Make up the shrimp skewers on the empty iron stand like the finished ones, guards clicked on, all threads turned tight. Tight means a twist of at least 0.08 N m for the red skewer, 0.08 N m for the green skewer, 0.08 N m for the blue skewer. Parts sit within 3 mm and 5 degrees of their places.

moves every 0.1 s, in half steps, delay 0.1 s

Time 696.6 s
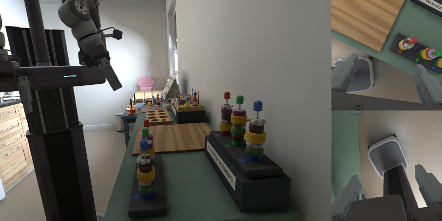C513 R393524363500600500406500466094e371403380 L458512396538591514534501406094e428399420

hold
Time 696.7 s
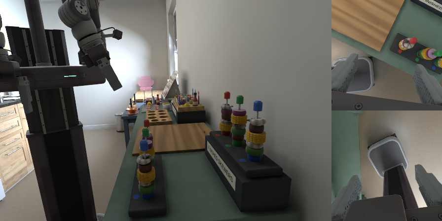C513 R393524363500600500406500466094e371403380 L458512396538591514534501406094e428399420

done
